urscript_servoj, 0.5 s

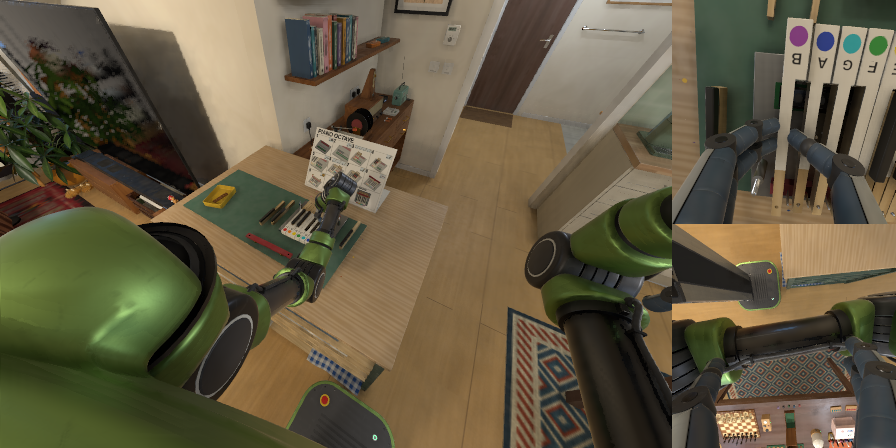R joints -3 76 130 -2 114 1, 270 -207 1447, 0 0 -100, 100 0 0, 126, tips 0 -75 146, 12 74 147, -12 74 147. L joints 10 33 76 -39 -102 -112, 625 388 953, -9 -4 -100, -2 100 -3, 7, tips 0 12 145, 12 -12 147, -12 -12 147. Torso joints 659. Base. Head 30 48. Camera 103 40 1663, 58 33 -75, 50 -87 0
servoj([-0.0535, 1.3261, 2.2718, -0.0373, 1.9889, 0.0261]) # right
rq_move(0) # right
set_thumb([0.000, -0.075, 0.146]) # right
set_index([0.012, 0.074, 0.147]) # right
set_middle([-0.012, 0.074, 0.147]) # right
servoj([0.1831, 0.5715, 1.3238, -0.6856, -1.7849, -1.9583]) # left
rq_move(241) # left
set_thumb([0.000, 0.012, 0.145]) # left
set_index([0.012, -0.012, 0.147]) # left
set_middle([-0.012, -0.012, 0.147]) # left
set_torso([0.659])
set_base([0.000, 0.000, 0.0000])
set_head([0.5225, 0.8382])

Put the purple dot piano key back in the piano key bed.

servoj([0.1844, 0.5724, 1.3315, -0.6864, -1.7908, -1.9648]) # left
rq_move(231) # left
set_thumb([0.000, 0.015, 0.146]) # left
set_index([0.012, -0.015, 0.147]) # left
set_middle([-0.012, -0.016, 0.147]) # left
